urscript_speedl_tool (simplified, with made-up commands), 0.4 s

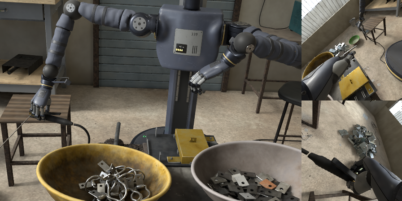R -464 800 1496, -3 99 15, -29 14 -95, 23, tips 13 28 124, 22 65 125, 4 65 125, -12 63 122, -28 64 109. L 239 483 1155, 5 100 5, 100 -5 -5, 0, tips 65 -96 80, 23 -80 105, 5 -84 111, -13 -78 106, -32 -69 91. Base. Camera 1296, 3 42 91, 100 -6 0

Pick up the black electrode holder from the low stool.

right: speedl(in_tool([0.090, 0.023, -0.006, 0.32, -0.13, 0.24]), a=5)
right: rq_move(236)
right: set_thumb([0.004, 0.000, 0.000])
right: set_index([0.000, 0.000, 0.000])
right: set_middle([0.000, 0.000, 0.000])
right: set_ring([0.000, 0.000, 0.000])
right: set_little([-0.003, -0.002, 0.000])
left: speedl(in_tool([0.032, -0.011, 0.053, -0.01, -0.15, 0.63]), a=5)
left: rq_move(255)
left: set_thumb([0.000, 0.000, 0.000])
left: set_index([0.000, 0.000, 0.000])
left: set_middle([0.000, 0.000, 0.000])
left: set_ring([0.000, 0.000, 0.000])
left: set_little([0.000, 0.000, 0.000])
set_base([0.000, 0.000, 0.000])
